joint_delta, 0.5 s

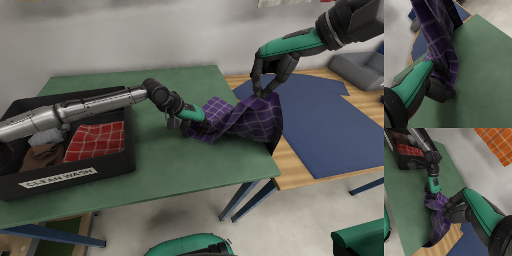R joints 95 90 -65 133 101 -70 9, 384 -235 1098, 1 0 -100, 80 60 1, 0, tips 17 40 125, 24 50 125, 7 49 126, -10 43 56, -22 42 51. L joints 83 21 -90 89 88 -49 -18, 463 -100 877, 1 0 -100, -13 99 0, 33, tips 15 -22 124, 24 -71 126, 6 -71 125, -10 -40 66, -21 -39 59. Torso joints 256. Base. Head -12 43. Camera 129 -17 1306, 64 -15 -76, -20 -98 2

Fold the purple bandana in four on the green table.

R500499500498500500499500t498510496i498497499m499493497r500500500l501499500 L493499499495498506494501t500500500i500500500r500500500l499500500 B500500500
